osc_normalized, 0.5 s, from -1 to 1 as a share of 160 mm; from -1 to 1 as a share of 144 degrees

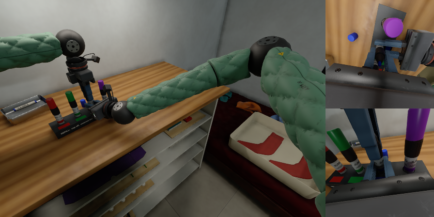R 700 311 57, 53 83 -17, 84 -54 0, 20. L 699 308 98, 0 0 -100, -67 -74 0, 23. Base. Camera 149 3 437, 80 -1 -59, -1 -100 0

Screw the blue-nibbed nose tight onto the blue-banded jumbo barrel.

[0.000, 0.000, 0.000, 0.000, 0.000, 0.000, 0.99, 0.000, 0.000, 0.000, 0.000, 0.000, 0.201, 0.30, 0.000, 0.000, 0.000]
